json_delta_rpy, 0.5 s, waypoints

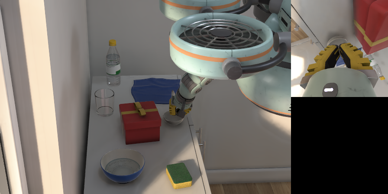R 337 288 93, 40 21 -89, 0 97 24, 0. Camera -1223 508 1084, 86 -6 -51, -6 -100 1

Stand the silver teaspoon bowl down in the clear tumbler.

{"arm": {"position": {"x": 43.0, "y": 73.6, "z": 79.0}, "rotation": {"roll": 17.1, "pitch": 22.3, "yaw": -11.9}}}
